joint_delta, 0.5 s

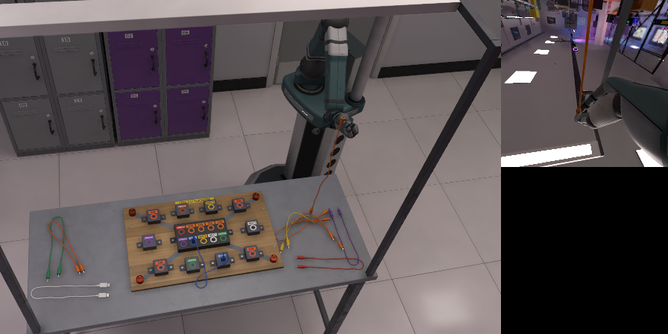R joints -60 15 121 -88 -132, 370 474 614, 56 7 83, -12 99 0, 0, tips 15 39 125, 17 60 127, 7 45 63. Torso joints 744. Base. Camera 1409 1263 1846, -42 -48 -77, -83 55 10

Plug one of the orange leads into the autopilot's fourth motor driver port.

Rt502515495i502484495m500500500 B500500500
